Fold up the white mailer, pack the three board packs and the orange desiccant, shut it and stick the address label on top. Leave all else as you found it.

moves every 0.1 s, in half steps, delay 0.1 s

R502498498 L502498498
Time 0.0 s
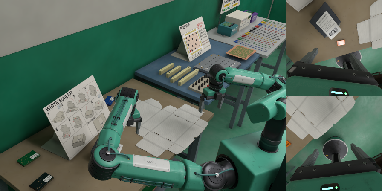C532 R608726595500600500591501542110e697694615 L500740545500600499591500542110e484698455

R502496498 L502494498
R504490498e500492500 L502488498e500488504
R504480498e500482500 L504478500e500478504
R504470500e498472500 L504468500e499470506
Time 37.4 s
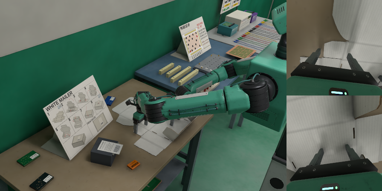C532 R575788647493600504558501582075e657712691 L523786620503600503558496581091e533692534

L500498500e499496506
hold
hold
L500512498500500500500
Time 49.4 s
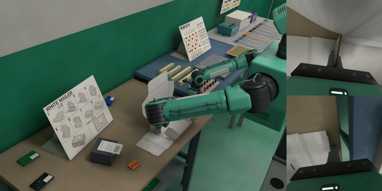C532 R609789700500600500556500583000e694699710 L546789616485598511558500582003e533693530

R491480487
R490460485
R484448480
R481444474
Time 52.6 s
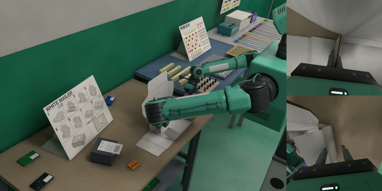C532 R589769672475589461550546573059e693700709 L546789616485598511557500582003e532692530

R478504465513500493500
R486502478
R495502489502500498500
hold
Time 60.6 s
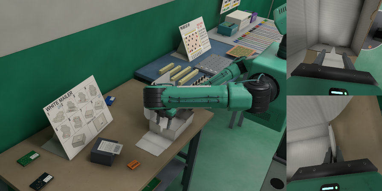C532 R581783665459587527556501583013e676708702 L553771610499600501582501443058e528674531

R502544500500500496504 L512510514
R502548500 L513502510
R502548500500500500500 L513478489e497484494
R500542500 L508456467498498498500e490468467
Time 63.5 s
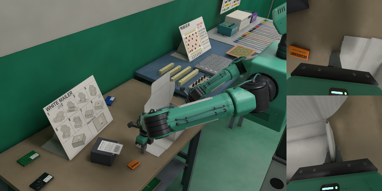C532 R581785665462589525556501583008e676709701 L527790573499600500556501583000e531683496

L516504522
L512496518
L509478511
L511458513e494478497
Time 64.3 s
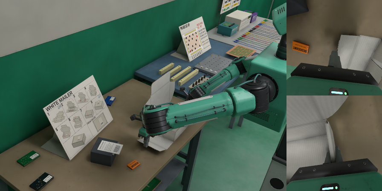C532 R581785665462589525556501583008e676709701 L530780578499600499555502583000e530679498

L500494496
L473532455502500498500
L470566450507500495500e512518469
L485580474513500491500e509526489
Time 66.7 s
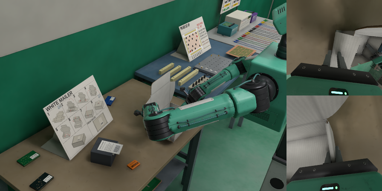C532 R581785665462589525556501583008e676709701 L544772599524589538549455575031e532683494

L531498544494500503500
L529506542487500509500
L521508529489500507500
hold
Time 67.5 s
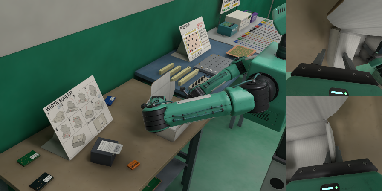C532 R581785665462589525556501583008e676709701 L551771610521592533551461577060e529683507

L502502502
L505498513494500503500
L508494521489500509465
L506494517491500507500
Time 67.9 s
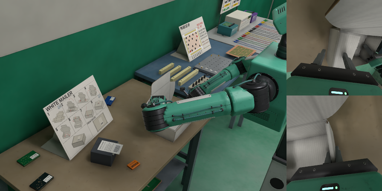C532 R581785665462589525556501583008e676709701 L552771611521593531551462577060e529683509

hold
hold
R500516500505502505500 L498502500500500502500
L498510502495498511500
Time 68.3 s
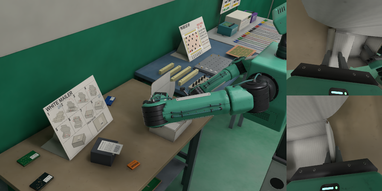C532 R581785665462589525556501583008e676709701 L552770613518594528552467579026e529683513

L496518502491496523500
L496526502490496531500
L496532502490494533500e502506549
L496534504492494533500
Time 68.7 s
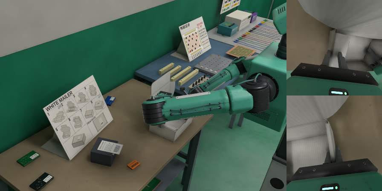C532 R581785665462589525556500583008e676709701 L552772613504597523554479581025e529683518

L494532501498496534497
L494532501502498532500
L492530499504498533500
L488532497505500529500
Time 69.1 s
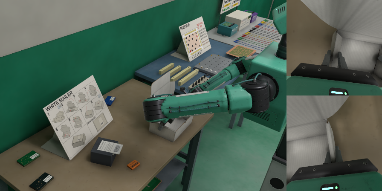C532 R581785665462589525556500583008e676709701 L551778614479595521555494583024e530685525

L485532492509500525491
L487526492508500519500
L493530495505500511492e507520505
L494530497501500506494e505514507
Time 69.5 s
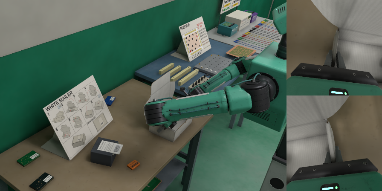C532 R581785665462589525556500583008e676709701 L549782614462589526555499583015e532691526

L498534498500500502497e507518507
L498534498e507518505
L498536498e507516505
L500544500
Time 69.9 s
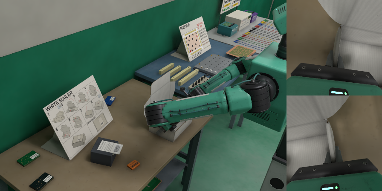C532 R581785665462589525556500583008e675709701 L548785613458587527555500584009e533693527

L500552498
L500552498
R498514500504502504516 L498546498500500498515
R498506502504500502500 L498526500500500498500
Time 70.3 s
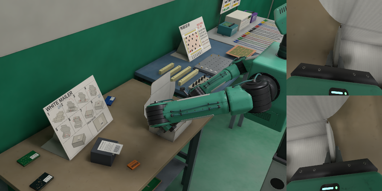C532 R581785665462589525556500583008e675709701 L548786613459587526555501584009e533693527

R496494502500498498500 L498500498498500496500
R502464500492498485500 L500464496489500487500e486464500
R512430497481500470500 L509432493481500472500e479436504
R519410492476502461500 L518412488476500463500e479426504
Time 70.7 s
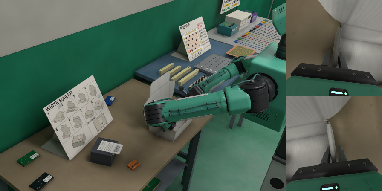C532 R581783665467592522555500584024e674707702 L549784613467592522555500583024e531690527

R522412488475502459500 L522412484474500461500
R518438488476500465500 L518436488476500465500
R511466493481500474475 L511466491481500472476
R506492497490500483500 L504494496490500485500
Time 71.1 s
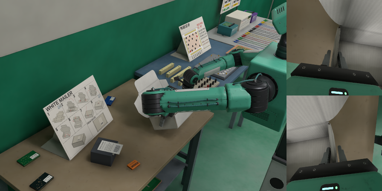C532 R584766663493600504555500583024e669697705 L552768611493600505555500583024e528677527

R504510498 L502510498
R504518498 L502522496
R504522498 L502524496
R502524500 L500526498
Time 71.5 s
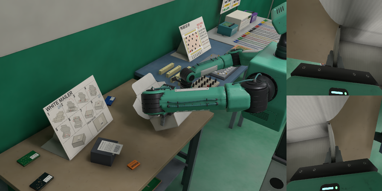C532 R585768663501600500555500583008e667698705 L553769610500600500555500583008e528678528

R502522500 L500524498
R502518500 L500520498
R502512498 L498514498
R502506498 L500508496
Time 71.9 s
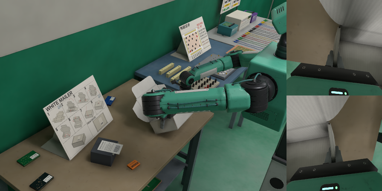C532 R585773663501600500555499584008e667700703 L553774610500600500555500583008e529681528

R502502498500500500500 L500506496
hold
hold
hold
hold
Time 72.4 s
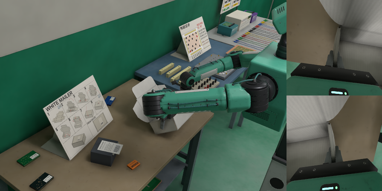C532 R585773663500600500555500583008e667701703 L553774610499600500555500583008e529682529

R500500498
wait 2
R500500498505500507500 L498506498505500507500
R498500498510500515500 L498508498510500515500e498498496
R500502498514500522500e515500506 L498508498516500522500
R500502500515498524500 L496510500517500526500
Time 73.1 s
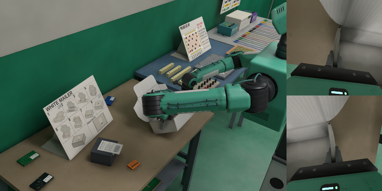C532 R584774663492600505555500583008e669701704 L553775610492600505555500583008e529681528

R498506500517498526500 L496512502517500526500
R498510500517498528500 L494514501517500528500
R498514500517498528500 L494518501517500528500
R496514500517498528500 L494520503517498528500
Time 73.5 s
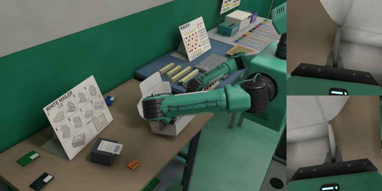C532 R584776663474595519556499583008e673703704 L551778611473594519555499583008e529684526

R496516500513496526500 L494520503515498526500e509528505
R496514500512496522500 L494520503514498522500
R498516500508496517500 L494522503510500517500
R498514498507496513500e506510497 L494522501507498513500
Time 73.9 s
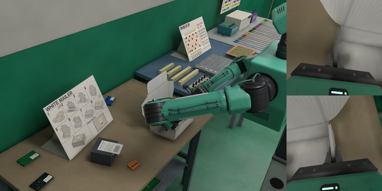C532 R582780664457585530556499583008e677708702 L550781612456585530555500583008e531690525

R500510496 L496518502504498504500
R500504496500498498518 L496514502500500498518
hold
hold
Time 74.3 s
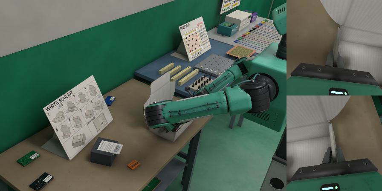C532 R582781664452582532555500583026e678710701 L550782612451581533556500583008e532694526

R502500500498498498500
hold
hold
hold
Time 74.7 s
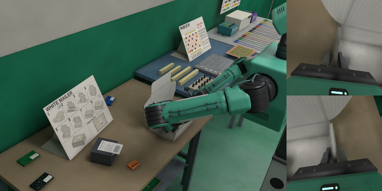C532 R582782664453583531555500584026e679710702 L550783613453582532555500583026e533694526

hold
hold
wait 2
R502498500
hold
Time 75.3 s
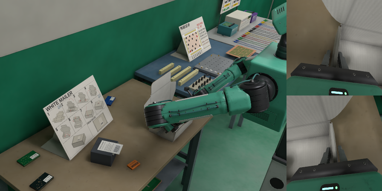C532 R582782664453583531555500584026e678709702 L550784612453583532555499583026e532694526

hold
R496506504495504491500 L492506501493502493500
R491512507490506485497 L487510505489504487497
R491510505491504489500 L489508505493502489500
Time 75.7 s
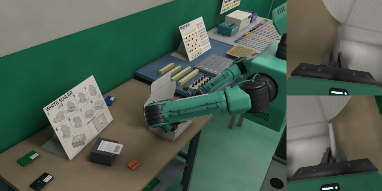C532 R582782665457585529556500583026e678709702 L549784613457585529556500583027e532693526

R498504502496500496497 L496504502496500496497
hold
R504498498500500500497 L500500500500500500497
R502498498
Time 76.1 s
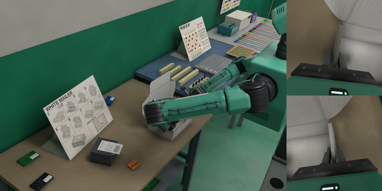C532 R581784665460588527556500583018e676709702 L548785613460587528557500582018e532692527

R500498500500500500497 L500500498500500502497
hold
R502498500502500500497 L500500498500500500497
hold
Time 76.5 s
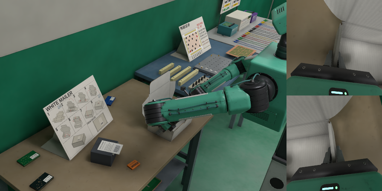C532 R581784665460588527556500583012e676709702 L548785613460588527557500582012e532692527

R502498498500500500497 L500498498500500502497
hold
R502498498500500500497 L500498500500500502497
hold
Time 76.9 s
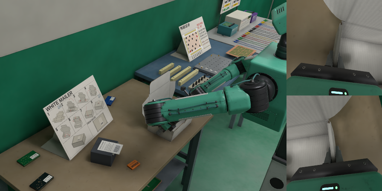C532 R581784665460588528557500582009e676709702 L548785613460588527557500582009e532692527

hold
hold
R502498496 L500500500
R502506496 L500508500e501502506
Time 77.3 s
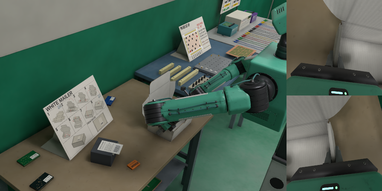C532 R581784665460587528557500582009e676709701 L548785613460588527557500582009e532691527

R502516496 L500516500e503506508
R502524496 L500526500e505514505
R502534496 L500536500e509522507
R502542496 L500546500e509526507
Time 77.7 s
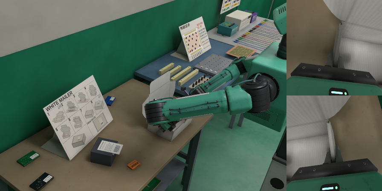C532 R581784665460587528558500582009e675709701 L548785613460587528557500582009e532691527

R502548496 L500552498e511530507
R502548496 L500552498e509528505
hold
hold
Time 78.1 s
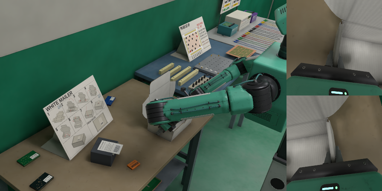C532 R581785665461588528558500582009e675710700 L548786613461588527557500582009e532691528

hold
hold
hold
hold
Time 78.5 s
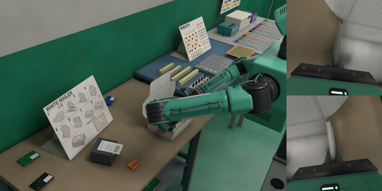C532 R581785665461588528558500581009e675710701 L548786613461588527557500582009e532691528

hold
hold
hold
hold
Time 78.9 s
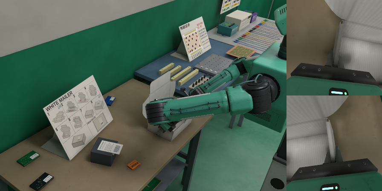C532 R581785665462588528558500581009e675710701 L548786613461588527557500582009e532691528

hold
hold
hold
hold
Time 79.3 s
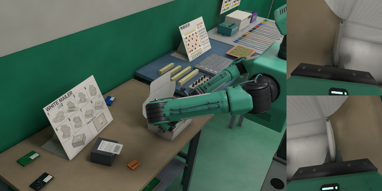C532 R581785665462588528558500581009e675710701 L548786613461588527557500582009e532691528

hold
hold
hold
hold
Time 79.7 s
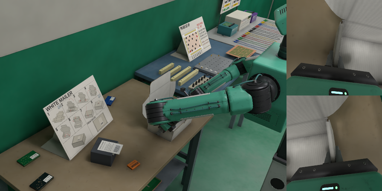C532 R581785665462588528558500581009e675710701 L548786613461588527557500582009e532691528

hold
hold
hold
L498544500
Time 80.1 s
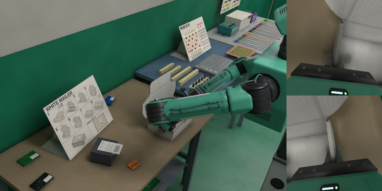C532 R581785665462588527558500581009e675710700 L548787613461588527557500582009e532691528

hold
hold
hold
hold
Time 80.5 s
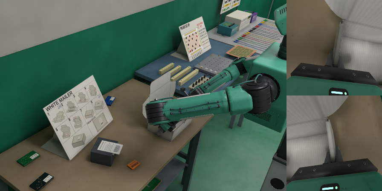C532 R581785665462588527558500581009e675710701 L548787613461588526557500582009e532691528

hold
hold
hold
hold
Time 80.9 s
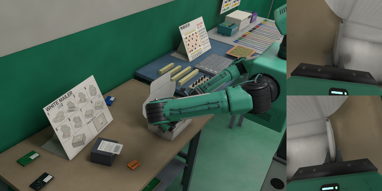C532 R581786665462588527558500581009e675710700 L548787613461588526557500582009e532691528

hold
hold
hold
hold
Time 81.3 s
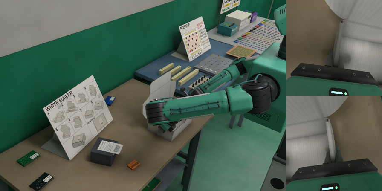C532 R581786665462588527558500581009e675710701 L548787613461588526557500582009e532691528

hold
hold
R500538500502496504508 L498542500504500504508
hold
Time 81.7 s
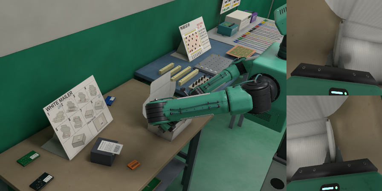C532 R581786665462588527558500581010e675710700 L548787613461588526557500582009e532691528

hold
L496540500
hold
R500534504
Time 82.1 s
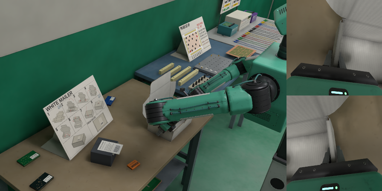C532 R581786664463589525557501582017e675709701 L549787613464589526557499582017e532691528

hold
hold
hold
hold
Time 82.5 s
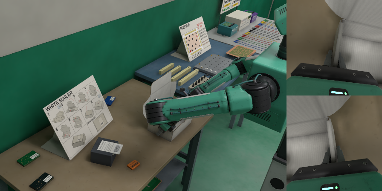C532 R581786664463589524556501583017e675709701 L549787613464590526557499582017e532691528

hold
hold
R500540504
R500544504
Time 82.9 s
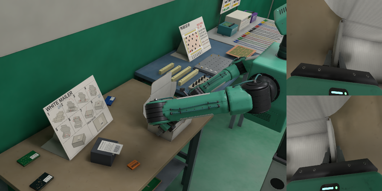C532 R581786664463589524556501583017e675709701 L549787613464590526558499582017e532691528

hold
R499540506507500507507 L494536499505498511507
R499524506 L494526499
R499506506509502507500 L494512499
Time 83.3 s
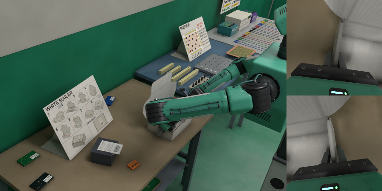C532 R581786664463590524556501583024e675709701 L549787613464589527558499582024e532691528

R499494506e504500500 L494500499
R498486504 L494490499
R498486502 L498490500
R502490498
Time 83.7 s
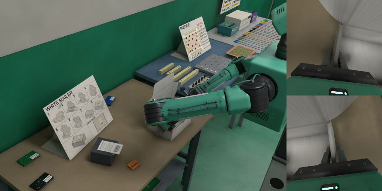C532 R581784665462588527557500582024e675709701 L548786613461588527557500582024e532691527

hold
L502498498
L500500500500500500500
hold
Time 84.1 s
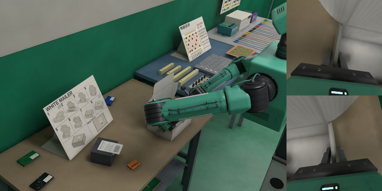C532 R581783665460588527557500582024e676709702 L548785613460587528557500582024e532691526

hold
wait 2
L504502496
hold
R500502498 L502502498
